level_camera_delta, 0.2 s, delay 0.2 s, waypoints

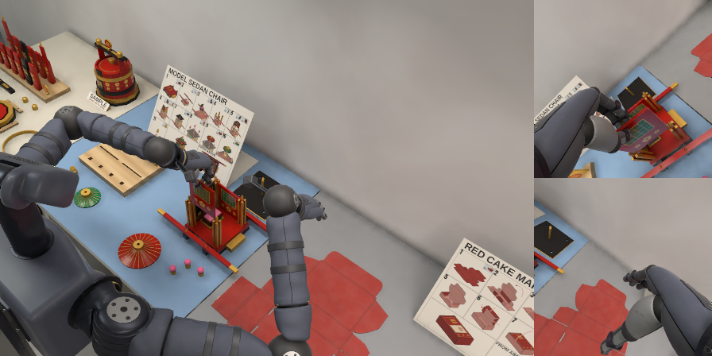R 128 981 758, 0 100 0, 64 0 77, 96, tips 15 -12 123, 21 106 124, 4 106 125, -13 107 122, -28 104 102. L -129 1074 971, 4 100 3, -74 5 -67, 1, tips 14 -37 124, 23 -54 125, 5 -51 125, -10 -43 56, -22 -42 51. Camera 1353, 4 73 68, 100 -6 0

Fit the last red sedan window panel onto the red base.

R500500500500500500500 L500512500500500500499t499489496i499504499m501507496r500500500l500500500
